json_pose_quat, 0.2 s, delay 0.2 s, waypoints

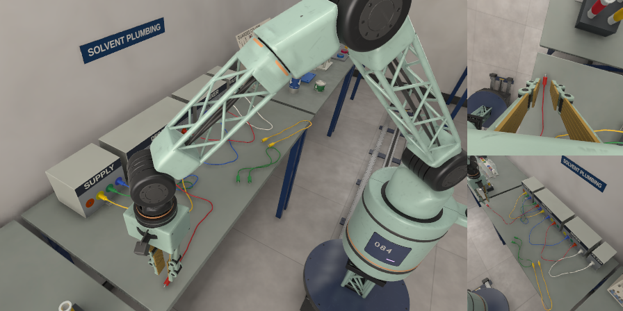R 675 -529 890, 0 0 -100, 13 -99 0, 30. Camera 959 -192 1651, -67 -37 -65, -52 85 5
{"arm": {"position": [0.675, -0.529, 0.890], "rotation": [0.002, 0.998, 0.063, 0.002], "gripper": 0.030}}

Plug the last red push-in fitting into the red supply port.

{"arm": {"position": [0.666, -0.530, 0.850], "rotation": [0.001, 0.998, 0.062, 0.000]}}
